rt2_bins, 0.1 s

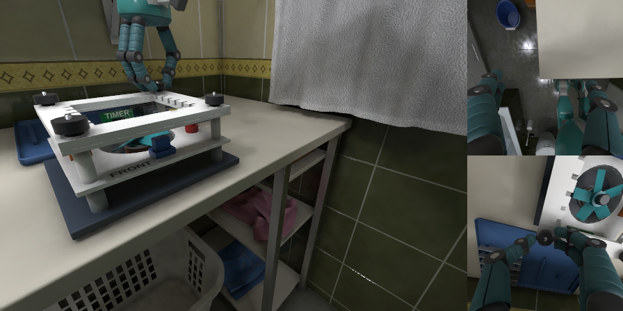R 557 -213 852, 1 0 -100, -38 92 0, 28, tips 0 -23 145, 12 22 146, -12 22 147. L 383 269 904, 0 0 -100, 0 -100 0, 126, tips 0 75 145, 12 -74 147, -12 -74 147. Base. Head -40 26. Camera 161 -59 898, 69 -58 -44, -64 -77 0

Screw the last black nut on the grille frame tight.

0 128 129 128 127 129 174 198 128 128 128 128 128 128 128 128 128 128 128 128 128 128 128 0 128 128 128 128 128 128 128 128 128 128 128 128 128 128
